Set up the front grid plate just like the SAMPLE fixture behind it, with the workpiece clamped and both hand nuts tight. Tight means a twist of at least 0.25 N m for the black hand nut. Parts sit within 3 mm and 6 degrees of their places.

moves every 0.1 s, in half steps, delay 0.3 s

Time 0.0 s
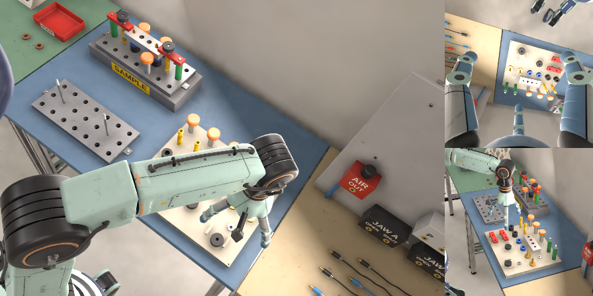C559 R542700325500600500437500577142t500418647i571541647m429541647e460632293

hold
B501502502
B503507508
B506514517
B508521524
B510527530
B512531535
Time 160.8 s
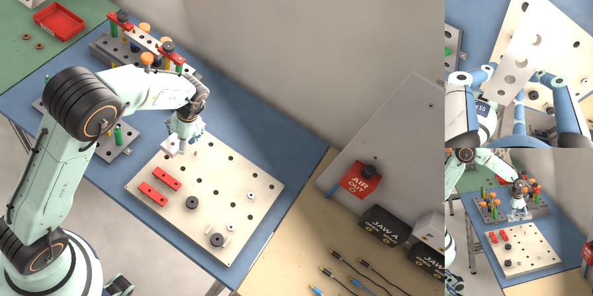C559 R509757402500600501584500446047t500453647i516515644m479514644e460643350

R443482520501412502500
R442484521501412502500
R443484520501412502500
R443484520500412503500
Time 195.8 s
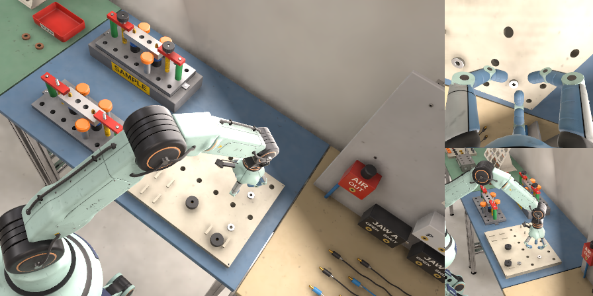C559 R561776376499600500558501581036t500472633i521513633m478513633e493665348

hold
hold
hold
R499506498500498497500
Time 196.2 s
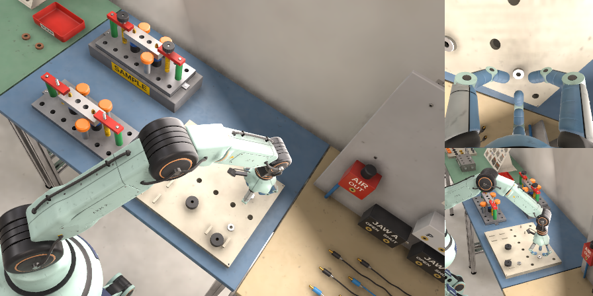C559 R569780373499600500558500581035t500474633i522513633m478513633e499672347

R499514498
R500522500
R500528500
R503526500
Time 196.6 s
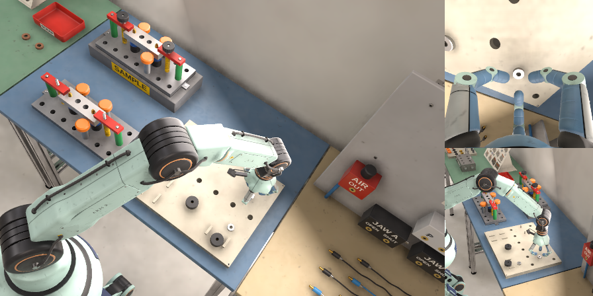C559 R569781373500600500558500582035t500474633i522513633m478513633e499672347

R500522500
R500514500
R500506500
hold
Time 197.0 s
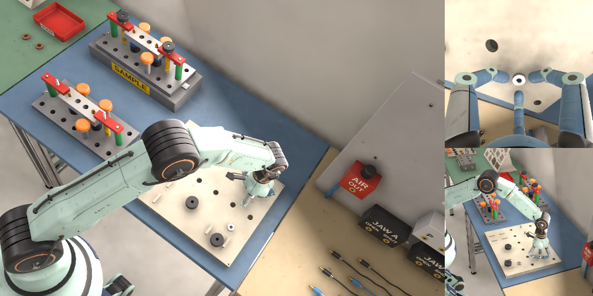C559 R569786373501600500558499582035t500474633i522513633m478513633e500674347

R500502500
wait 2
Rt500505500i496497500m504498500
hold
Ri496498500m504498500
Rt500503500i496498500m504497500
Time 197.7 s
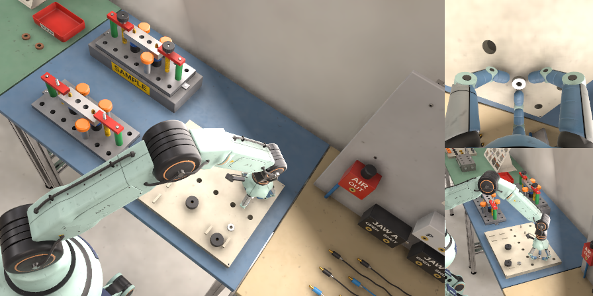C559 R569788373501600500558499582035t500474633i522513633m478513633e501675348

Rt500503500i496498500m504497500
Rt500503500i496498500m504498500
Rt500503500i498499500m502499500
Rt500500499i498499498m502499498
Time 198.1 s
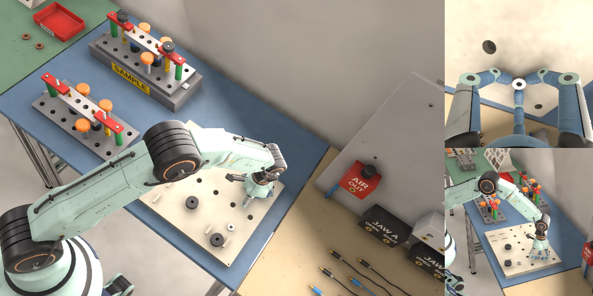C559 R569788373501600500558499582024t500480632i517510632m483510633e501675348

Rt500502498i495498497m505498497
R500500500
R500494500i496498498
R500488500m504498498
R500484500
R500482500
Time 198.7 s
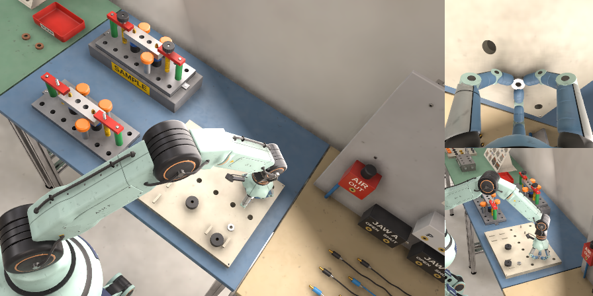C559 R569788373501600500558499582019t500482632i515509632m485508632e501675348

R500482500
R500482500
hold
R500496500
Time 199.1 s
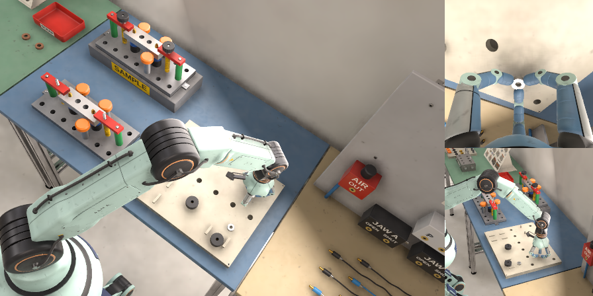C559 R569785373501600500557499582019t500482632i515509632m485508632e500674347

hold
hold
R485482506
R465464517
R439460528
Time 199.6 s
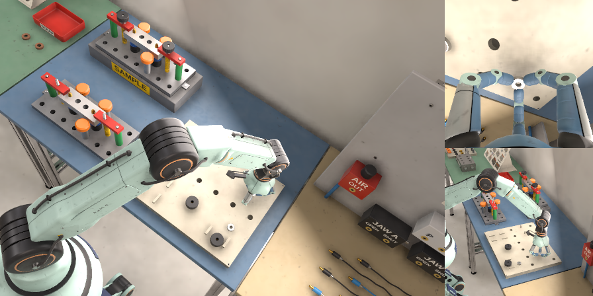C559 R569783373501600500558499582019t500482632i515509632m485508632e499672347

R417464539
R406468544
R405474545
R400476546500500503500
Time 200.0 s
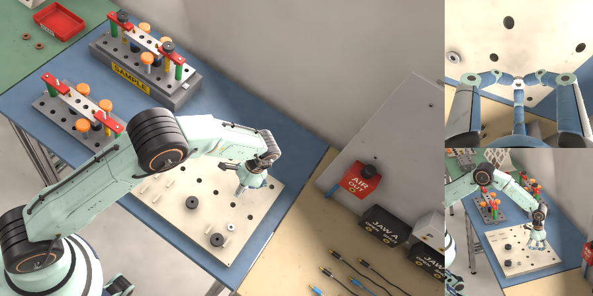C559 R559776377501600500558499582019t500482632i515509632m485508632e493666348

R400480546
R401480548
R403482546
R400480546i497498498m503497498
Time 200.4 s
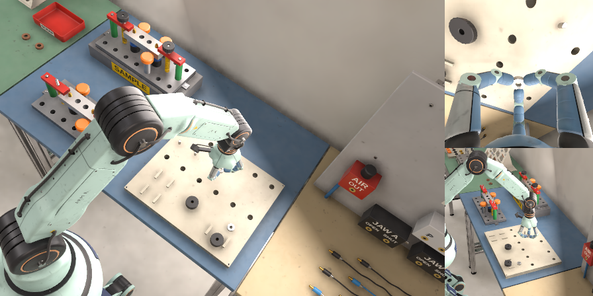C559 R541770386501600500557499582019t500482632i515508632m485508632e480655350

R402480545
R401482548
R405482545
R403480546
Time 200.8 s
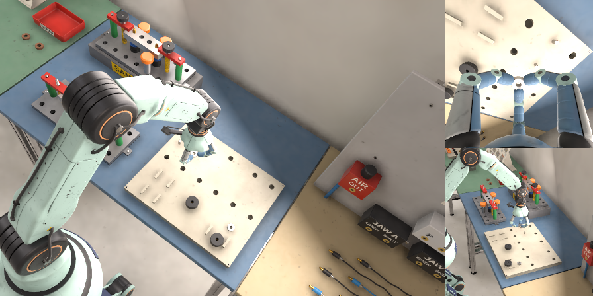C559 R517766398501600500557499582019t500482632i515508632m485508632e468648352

R401480548
R403482546500500503500
R401482548
R403482546
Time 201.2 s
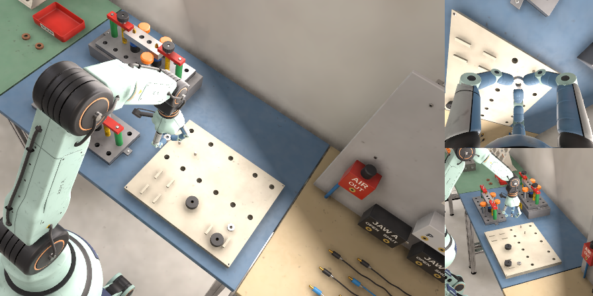C559 R495761408501600500557499582019t500482632i515508632m485508632e457643353

R403480546
R401480548
R403482546
R403482546
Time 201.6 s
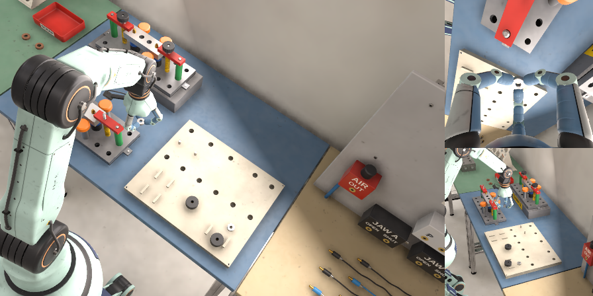C559 R474757418501600499558500582019t500482632i515508632m485508632e449641354

R403480546
R401480548
R403482546
R403484546
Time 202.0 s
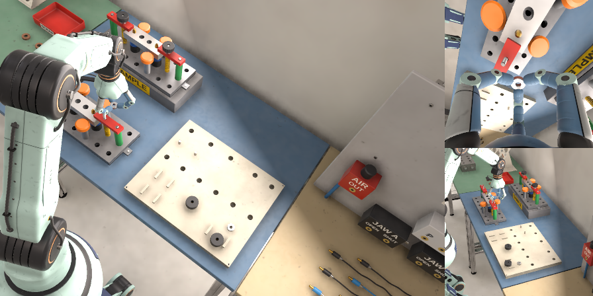C559 R452753428501600499558500582019t500482632i515508632m485508632e442641357

R401484548
R401490548
R403496546
R414508541501500504500
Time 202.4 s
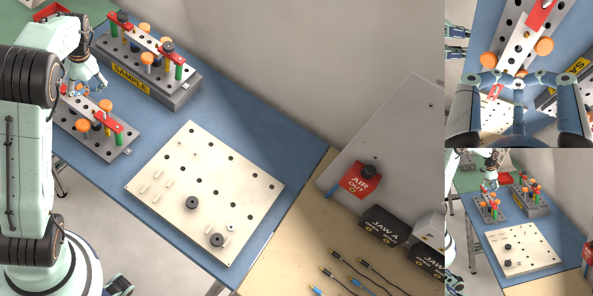C559 R431749439501600499558500582019t500482632i515508632m485508632e435643362

R428520533
R459528519501500502500
R481528508
R497518502
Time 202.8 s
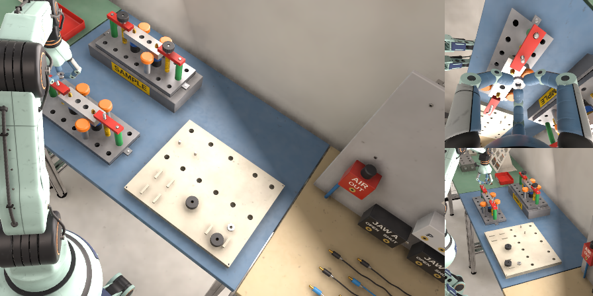C559 R411749448499600499558501582019t500482632i515508632m485508632e427648370

hold
hold
hold
R500502500497500500500
